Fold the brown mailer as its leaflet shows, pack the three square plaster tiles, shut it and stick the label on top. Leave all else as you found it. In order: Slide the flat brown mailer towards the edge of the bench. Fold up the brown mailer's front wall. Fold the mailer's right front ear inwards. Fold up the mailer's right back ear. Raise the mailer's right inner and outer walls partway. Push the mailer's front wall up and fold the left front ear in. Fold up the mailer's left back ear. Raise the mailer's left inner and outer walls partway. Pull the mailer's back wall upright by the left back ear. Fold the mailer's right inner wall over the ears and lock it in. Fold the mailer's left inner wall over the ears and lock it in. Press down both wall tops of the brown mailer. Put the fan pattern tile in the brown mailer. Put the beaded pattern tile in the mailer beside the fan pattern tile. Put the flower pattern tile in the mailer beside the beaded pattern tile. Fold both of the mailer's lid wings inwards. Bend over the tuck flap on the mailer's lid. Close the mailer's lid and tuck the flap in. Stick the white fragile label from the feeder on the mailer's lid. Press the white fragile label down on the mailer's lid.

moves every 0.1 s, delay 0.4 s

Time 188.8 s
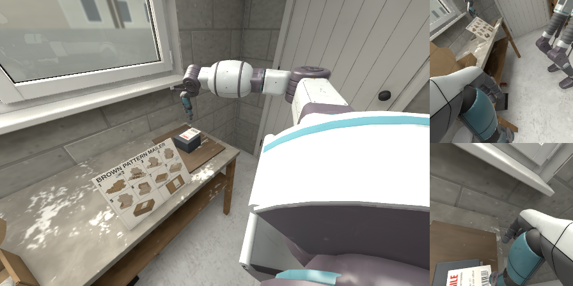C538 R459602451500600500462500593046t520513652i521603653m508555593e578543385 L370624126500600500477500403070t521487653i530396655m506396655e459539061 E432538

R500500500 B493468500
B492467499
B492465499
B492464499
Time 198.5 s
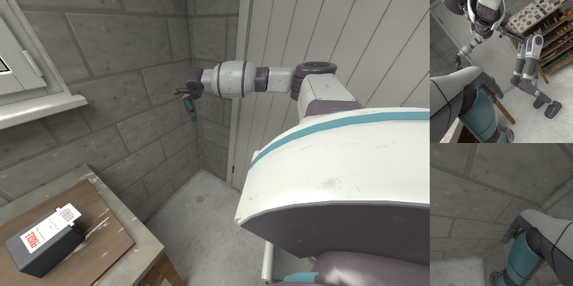C538 R463605449500600500462500593046t520513652i521603653m508555593e581539383 L394626104522593530443537427070t521487653i530396655m506396655e459536060 E432538

R500522500e499518500 L500522500e498518501
R499521500e499517500 L500521500e499517501
R500522500e499516500 L500521500e498516501
R500520500e499515500 L500519500e498515501
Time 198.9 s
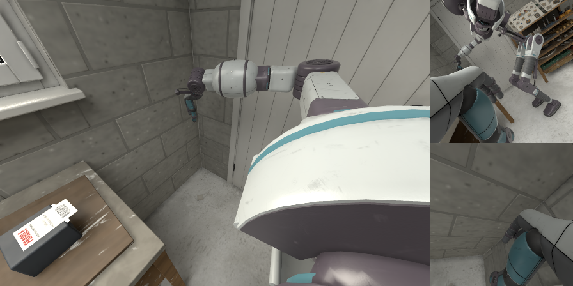C538 R465604449500600500462500593046t520513652i521603653m508555593e583537383 L395626103523593530443538427070t521487653i530396655m506396655e459533060 E432538

R500517500e499514500 L500517500e498513501
R500516500e499513500 L500516500e499513501
R500519500e499514500 L500519500e498514502
R500522500e498516500 L499522501e497517502
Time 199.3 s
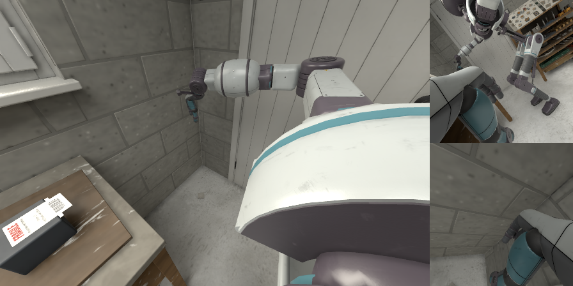C538 R467604448500600500462500593046t520513652i521603653m508555593e585535382 L397626102523593530443538427070t521487653i530396655m506396655e461532060 E432538

R500525500e498518500 L499525500e496518502
R500522500e498516500 L499521500e497516502
R500521500e498516500 L500521500e497516502
R500522500e498516500 L501522500e498516502
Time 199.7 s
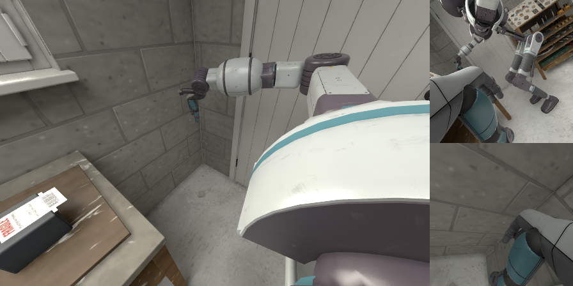C538 R469603447500600500462500593046t520513652i521603653m508555593e587532381 L400625101523593530443538427070t521487653i530396655m506396655e462529060 E432538

R500522500e498516500 L500522500e497517502
R500519500e498514500 L500519500e498515502
R500518500e498514500 L500519500e498514502
R500517500e498513500 L500518500e498513502
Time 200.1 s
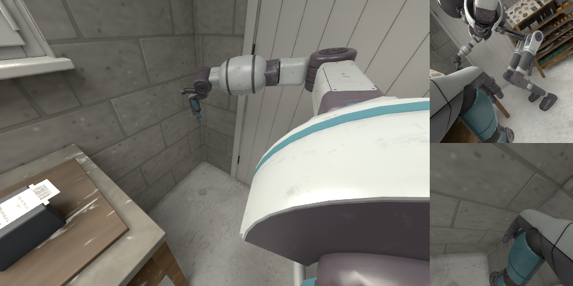C538 R472602446500600500462500593046t520513652i521603653m508555593e589529380 L403624100523593530443538427070t521487653i530396655m506396655e464526059 E432538

R500517500e498512500 L499517500e498513502
R500516500e497511500 L499515500e498512502
R500518500e497511500 L500517500e497513503
R500519501e497512499 L500519500e497514503
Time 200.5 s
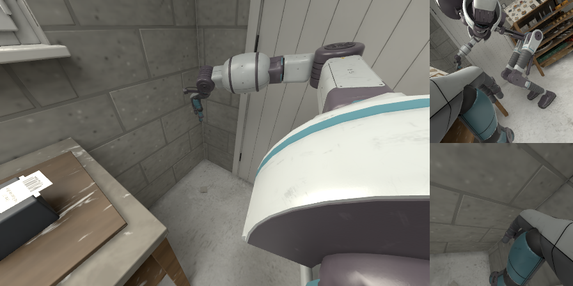C538 R475601445500600500462500593046t520513652i521603653m508555593e591526378 L405623099523593530443538427070t521487653i530396655m506396655e465523059 E432538

R500521500e497513499 L500521500e497516503
R499521500e497513499 L500521500e497516503
R500520500e497513499 L500521500e497515503
R500519500e497512499 L500520500e497515503
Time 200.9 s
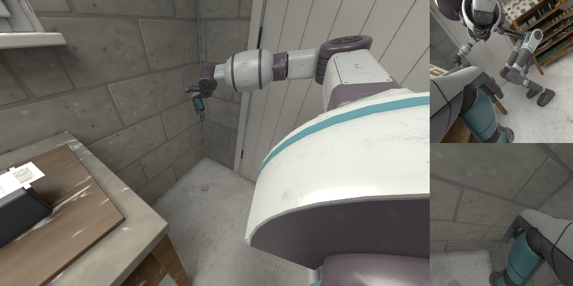C538 R478600444500600500462500593046t520513652i521603653m508555593e593521377 L408621098523593530443538427070t521487653i530396655m506396655e467519059 E432538

R500519500e497511498 L500519500e498514503
R500520500e497511498 L500520500e498515503
R501521500e497511498 L500521500e497516503
R500520500e496510498 L500521500e497516503
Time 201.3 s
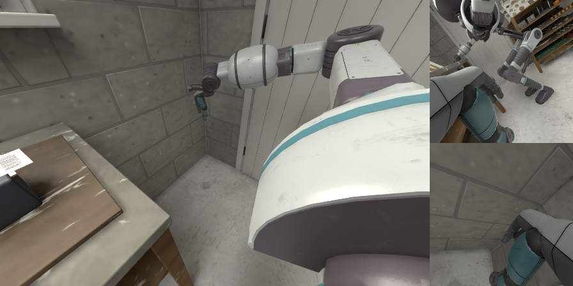C538 R481598442500600500462500593046t520513652i521603653m508555593e596516375 L411619097523593530443538427070t521487653i530396655m506396655e469515059 E432538

R500520500e496509498 L500521500500500501500e498516503
R500520500e496509498 L500521500e498516502
R500519499e496508498 L500519500e498515502
R501516500e497507498 L500516500e498513502
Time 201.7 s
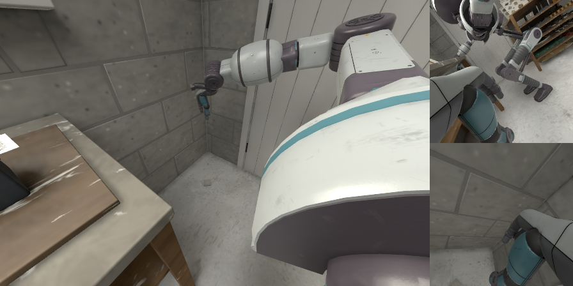C538 R484596441500600500462500593046t520513652i521603653m508555593e597510373 L414618095523593530443538427070t521487653i530396655m506396655e470512059 E432538

R501513500e497504498 L500513500e498511501
R500510500e497500499 L500510500
R500507500e497499500 L500507500
Re497497500 L500504500
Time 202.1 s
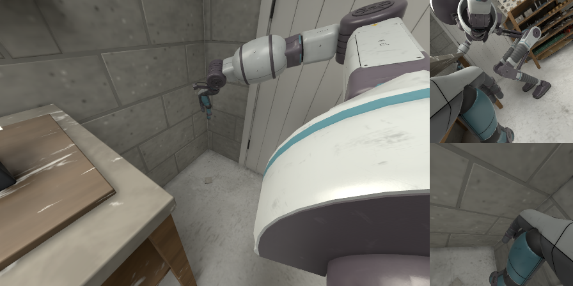C538 R486595440500600500462500593046t520513652i521603653m508555593e598505372 L417617095522593530443537427070t521487653i530396655m506396655e472509059 E432538

hold
R501501500
hold
hold
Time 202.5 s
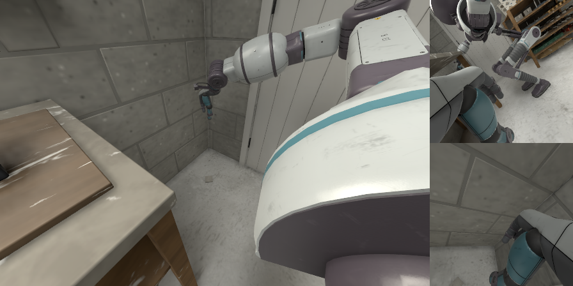C538 R487595440500600500462500593046t520513652i521603653m508555593e597502371 L417618094522593530443537427070t521487653i530396655m506396655e472509059 E432538

R499522500500502500500
R499544500500503500500
R499558501500504500500
R500557501500504501500
R500555500500504501500
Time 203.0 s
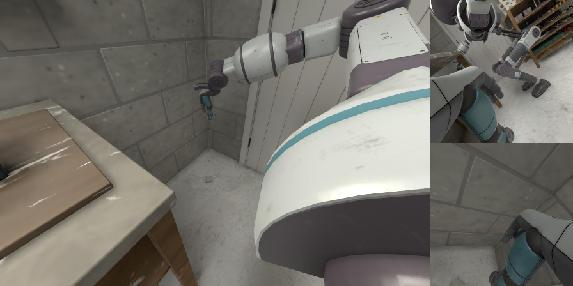C538 R487596440500600500462500593046t520513652i521603653m508555593e596503372 L417618094522593530443537427070t521487653i530396655m506396655e472509059 E432538

R500555500501504500500
R499555501501504500500
R500556501500504500500
R500555500500504500500
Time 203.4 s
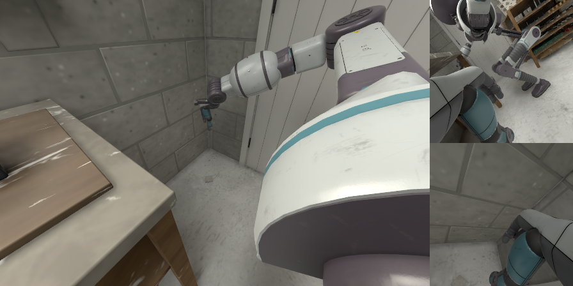C538 R487618440499600499468500595046t520513652i521603653m508555593e591513377 L417618094522593530443537427070t521487653i530396655m506396655e472509059 E432538

R500555500501504500500
R499554501501504500500
R500555500501504500500
R500555500501504500500
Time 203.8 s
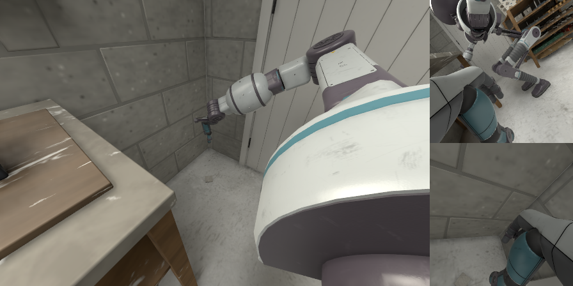C538 R487641441500600499473501596046t520513652i521603653m508555593e585527382 L417618094522593530443537427070t521487653i530396655m506396655e472509059 E432538

R500555500501504500500
R499554501501504500500
R499555501501505500500e481541500
R499555501501505500500e481541498
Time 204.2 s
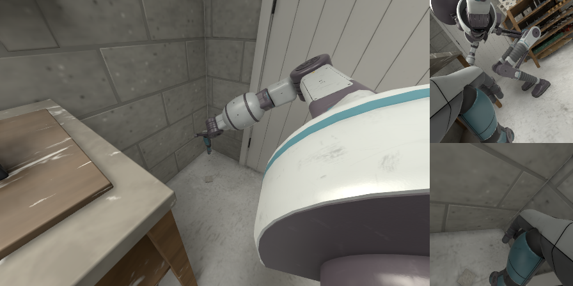C538 R486664441500600499479500598046t520513652i521603653m508555593e579543384 L417618094522593530443537427070t521487653i530396655m506396655e472509059 E432538

R498554501501504500500
R500555500500504500500
R500554501501504500500
R500549501501503500500
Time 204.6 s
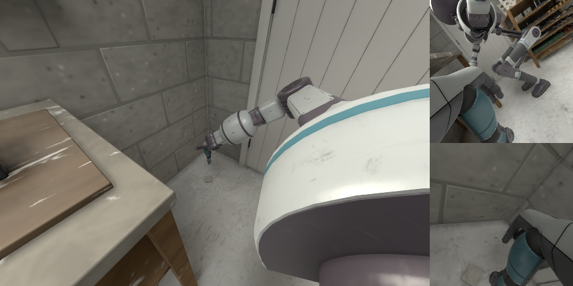C538 R486687441500600500485500599046t520513652i521603653m508555593e572560384 L417618094522593530443537427070t521487653i530396655m506396655e472509059 E432538

R500544500
R500538500e484529491
R499534500e485525491
R499521501
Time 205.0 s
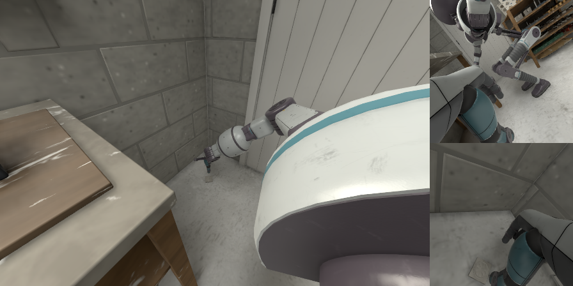C538 R486709442500600499490501600046t520513652i521603653m508555593e565578380 L417618094522593530443537427070t521487653i530396655m506396655e472509059 E432538

hold
R501499501
hold
R500502500
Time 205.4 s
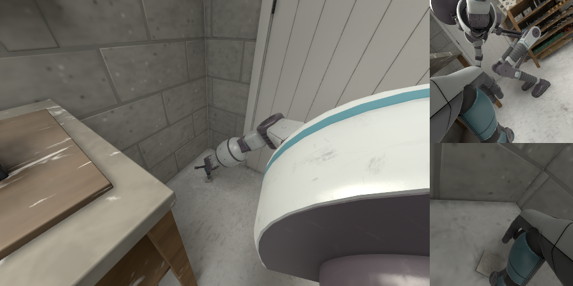C538 R486725441500600499491501600046t520513652i521603653m508555593e559588377 L417618094522593530443537427070t521487653i530396655m506396655e472509059 E432538

R501512500500499500500
R502523500500498500500
R503527500500497500500
R502524501
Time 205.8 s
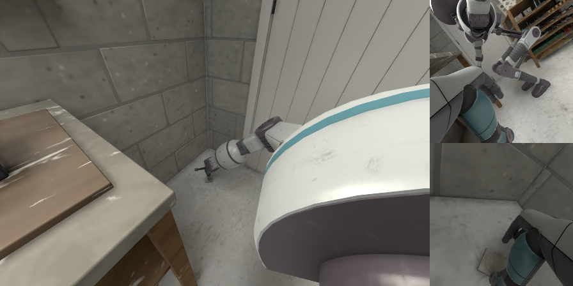C538 R486726442500600500491500600046t520513652i521603653m508555593e559589377 L417618094522593530443537427070t521487653i530396655m506396655e472509059 E432538

R501519500
R500515499
R500513498
Ri501502501
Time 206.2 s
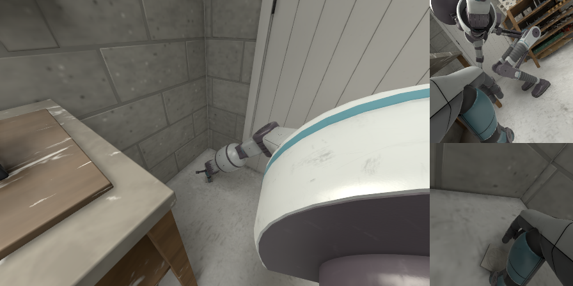C538 R487734442500600500488500599046t520513652i521603653m508555593e555596373 L417618094522593530443537427070t521487653i530396655m506396655e472509059 E432538

Ri501503501
Ri501504501
R500512497t501502500i501502497
R500508498t502505495i502498492
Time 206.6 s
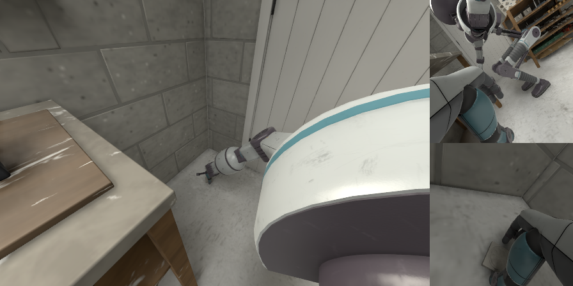C538 R486737443499600501488499599046t520511652i521601653m508555593e554598373 L417618095522593530443537427070t521487653i530396655m506396655e472510060 E432538

R500505500t502506493i501497492
R500505502i501496492
R499505502t502505493i501496492e494503499
R500505500t502506490i502496492
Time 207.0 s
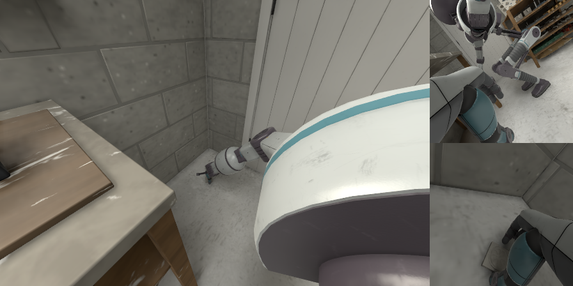C538 R486737443499600500488500599046t520512651i521601651m508555593e554598373 L417618095522593530443537427070t521487653i530396655m506396655e472510059 E432538

R500506500t502506491i501496494
Rt501505493i501496497
R500501500t500500502i500499501
Rt499502503i500496500m500499497
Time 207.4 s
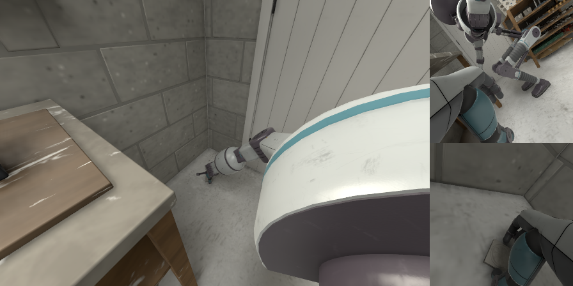C538 R487738443500600500488500599036t522518643i523595640m508555593e553599372 L417618094522593530443537427070t521487653i530396655m506396655e472509059 E432538

Rm501499496
Rt500503499i501496498
R501499499m500500496
R501495499
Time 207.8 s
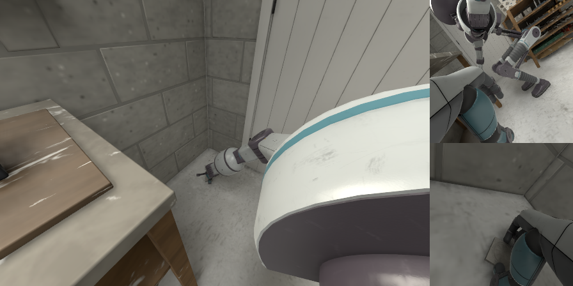C538 R486739443500600500488500599031t524522636i524593636m508555593e552599372 L417618094522593530443537427070t521487653i530396655m506396655e472509059 E432538

R500492500t500503500m500500497
R500490500t500504499m500501497
R500487501t500506498i500495499m500500497
R500484501m500500497
